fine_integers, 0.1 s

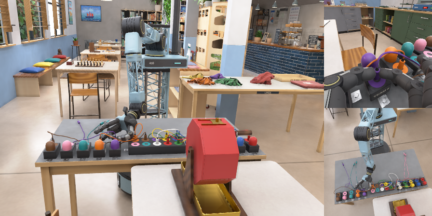R 801 -408 65, 74 -59 -32, -63 -78 -1, 5, tips 0 -17 158, 30 95 176, 0 11 161, -30 95 176. Base. Camera 1984 -549 614, -91 29 -31, 30 95 4
80090,-40813,6542,21497,-7687,15528,506,0,-1687,15764,3034,9484,17598,0,1149,16095,-3034,9534,17582,0,0,0

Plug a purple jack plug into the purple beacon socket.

80099,-40789,4858,21551,-7699,15454,0,0,617,14179,3034,9538,17579,0,-2514,13083,-3034,9546,17573,18,0,-1
